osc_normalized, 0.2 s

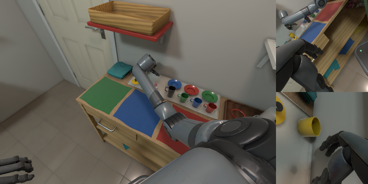R 649 -451 84, -11 -62 -78, 99 -17 -1, 65, tips 12 4 123, 27 90 125, 6 82 120, -14 43 57. L 312 280 183, 1 0 -100, -17 99 0, 96, tips 17 13 122, 29 -106 123, 6 -107 125, -18 -107 121. Base. Head -28 48. Camera 120 -37 604, 59 -31 -74, -47 -88 0

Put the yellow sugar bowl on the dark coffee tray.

[0.202, 0.110, -0.009, 0.081, -0.023, 0.106, -0.37, 0.000, 0.000, 0.000, 0.000, 0.000, 0.000, 0.000, 0.009, 0.008, 0.000, 0.000, 0.000, 0.000, 0.000, 0.000, 0.000, 0.000, 0.000, -1.00, 0.000, 0.000, 0.000, 0.000, 0.000, 0.000, 0.000, 0.000, 0.000, 0.000, 0.000, 0.000, 0.000, 0.000, 0.000, 0.000, 0.000]
